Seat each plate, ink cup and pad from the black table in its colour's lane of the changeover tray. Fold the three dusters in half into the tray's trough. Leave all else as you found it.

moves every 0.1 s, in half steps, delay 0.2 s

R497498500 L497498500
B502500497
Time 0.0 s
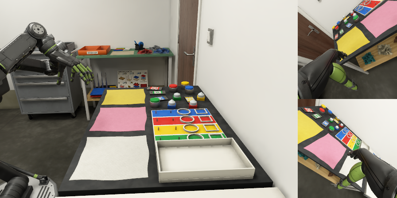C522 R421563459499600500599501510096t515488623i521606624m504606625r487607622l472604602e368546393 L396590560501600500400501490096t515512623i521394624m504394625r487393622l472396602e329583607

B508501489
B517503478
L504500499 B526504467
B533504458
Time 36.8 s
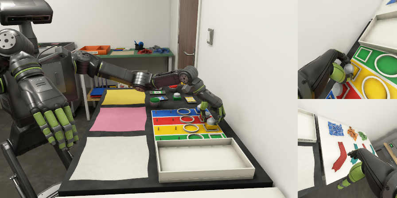C522 R446563360499600500577501436096t515488623i521606624m504606625r487607622l472604602e361546352 L567606452507600497410507543031t514479624i524434625m506433625r490458556l478458551e489581515

L497502502
L496502501
L497502500
L497502500
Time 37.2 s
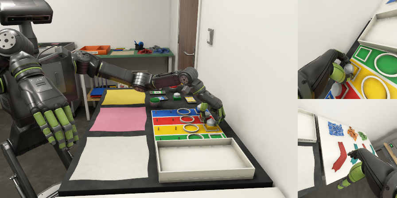C522 R446563360499600500577501436096t515488623i521606624m504606625r487607622l472604602e361546352 L567607452507600497410507543031t514479624i524434625m506433625r490458556l478458551e489582515

L498504501
L498496501
hold
hold
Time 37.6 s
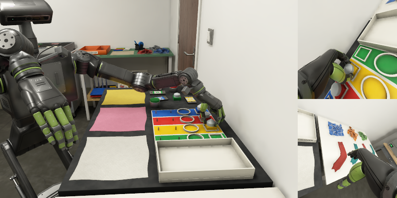C522 R445563360499600500577501436096t515488623i521606624m504606625r487607622l472604602e361546352 L567607452506600497410507543031t514479624i524434625m506432625r490458556l478458551e489582515

hold
Lt503483497i499506499m500507498r500499500
hold
L497498500t503485497i499505499m500506498
Lt501494499i500502499m500503499
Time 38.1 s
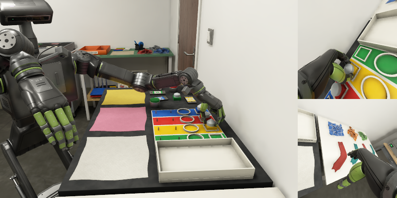C522 R446563360499600500577501436096t515488623i521606624m504606625r487607622l472604602e361546352 L567607452507600497410507543031t514479624i524434625m506432625r490458556l478458551e489582515

Lt499501500i500500499m500499500r500501500
Lt499503500i500498500m500497500
Lt500505500i500496500m500496500
Lt501514499i500483500m500484499r500500503l500501503
Lt501514500r500501504
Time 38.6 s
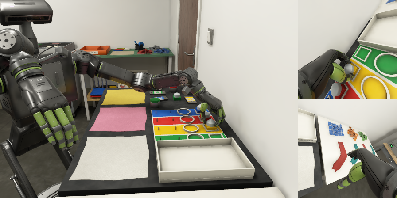C522 R446563360499600500577501436096t515488623i521606624m504606625r487607622l472604602e361546352 L567607452507600497410507543034t514480625i524432625m506431626r490458556l478458551e489582515

Lt501507500m500489500r500502508l501502506
Lm500497500l500501503
Lt500498500l500500503
Lr500500502l500500502
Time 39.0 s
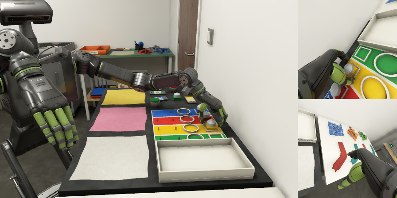C522 R446563360499600500577501436096t515488623i521606624m504606625r487607622l472604602e361546352 L567607452507600497410507543062t515493624i524416625m507415625r490460562l478460555e489582515

Lt500499500r500500502
hold
Ll500500501
L498496501
L498490501
L498482501l501501501
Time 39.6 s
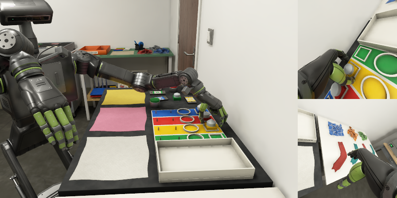C522 R446563360499600500577501436096t515488623i521606624m504606625r487607622l472604602e361546352 L567607452507600497410507543061t515491624i524416625m507415625r490460566l478460558e489582515

L497472500
L497466500
L497462500
L498462501
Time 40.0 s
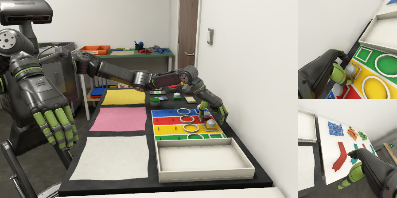C522 R446563360499600500577501436096t515488623i521606624m504606625r487607622l472604602e361546352 L567603452507600497410507543061t515491624i524416625m507415625r490460566l479461559e489580514

L498470501
L497478500
hold
hold
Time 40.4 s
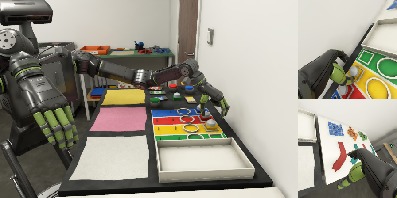C522 R446563360499600500577501436096t515488623i521606624m504606625r487607622l472604602e361546352 L567597452507600497410507543061t515491624i524416625m507415625r490460566l479461560e490577513

hold
L493496517500496500500
L488496535500494500500
L484496550500494500500
